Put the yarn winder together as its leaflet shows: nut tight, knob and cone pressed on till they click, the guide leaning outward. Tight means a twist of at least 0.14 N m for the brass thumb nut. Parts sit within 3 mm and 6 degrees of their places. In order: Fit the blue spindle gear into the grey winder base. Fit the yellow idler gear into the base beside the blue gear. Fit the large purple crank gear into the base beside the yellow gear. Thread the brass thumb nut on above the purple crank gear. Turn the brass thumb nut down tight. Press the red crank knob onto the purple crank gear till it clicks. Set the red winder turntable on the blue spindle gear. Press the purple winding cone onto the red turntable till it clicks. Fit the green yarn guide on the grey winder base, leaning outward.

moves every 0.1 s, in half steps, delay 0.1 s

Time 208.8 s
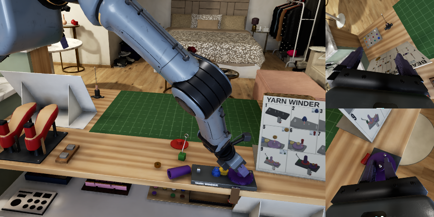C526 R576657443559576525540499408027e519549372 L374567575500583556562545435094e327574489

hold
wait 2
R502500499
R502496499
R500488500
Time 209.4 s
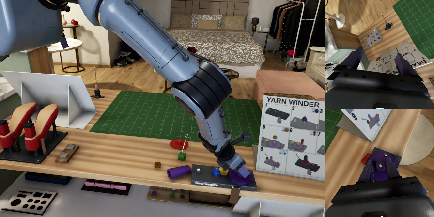C526 R576657443559576525540499408038e519549372 L374567575500583556561545435094e327574489

R497476500500498500515
R491464502498498501500
R481464505495494504500
R464470509492488506500
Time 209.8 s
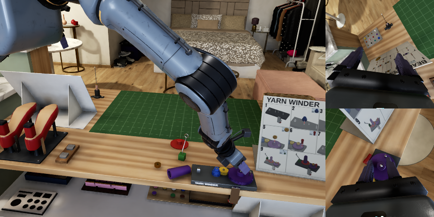C526 R574651443559577525541499409039e522543369 L374567575500583556561545435094e327574489

R444482512489482508500
R429494516486476511500
R418506517483472513500
R415508520483470513500
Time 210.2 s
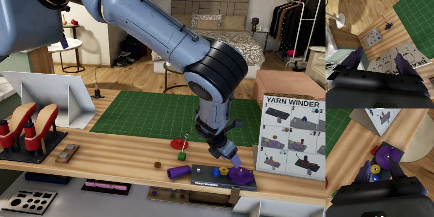C526 R561648446549583526555494417053e524539368 L374567575500583556562545435094e327574489

R415508520483470513500
R415510517483472513500
R415508520483472513500
R413508518483472513500
